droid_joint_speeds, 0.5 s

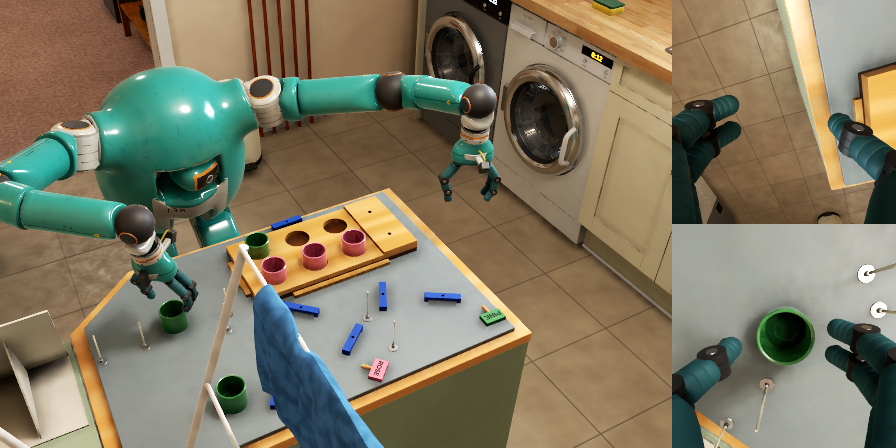R joints 128 69 -88 96 118 -85 7, 512 -161 91, -15 15 -98, 70 71 0, 67, tips 0 -43 145, 12 42 147, -12 41 147. L joints 105 84 -50 57 -93 109 -110, 565 527 152, 1 -1 -100, -33 -94 1, 70, tips 0 44 145, 12 -43 146, -12 -43 146. Torso joints 340. Base. Camera 1627 -313 1120, -71 34 -62, 45 89 -2

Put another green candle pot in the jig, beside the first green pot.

[-0.12, -0.02, -0.02, 0.04, -0.09, 0.12, 0.00, 0.61, 0.000, 0.013, 0.000, 0.000, -0.012, 0.000, 0.000, -0.012, 0.000, 0.00, 0.00, 0.00, 0.00, 0.00, 0.00, 0.00, 0.44, 0.000, 0.000, 0.000, 0.000, 0.000, 0.000, 0.000, 0.000, 0.000, 0.000, 0.000, 0.000, 0.000]
